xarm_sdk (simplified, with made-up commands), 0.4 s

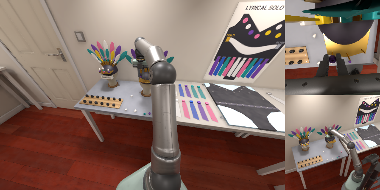R 607 -181 251, 0 0 -100, -59 -80 0, 17. Base. Head -27 40. Camera 8 111 612, 68 -35 -64, -45 -89 0
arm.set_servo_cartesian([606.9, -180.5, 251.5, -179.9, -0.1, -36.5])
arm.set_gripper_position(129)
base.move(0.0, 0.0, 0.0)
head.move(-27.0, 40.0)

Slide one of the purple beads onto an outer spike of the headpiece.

arm.set_servo_cartesian([607.9, -180.2, 237.8, -180.1, -0.1, -36.5])
arm.set_gripper_position(0)
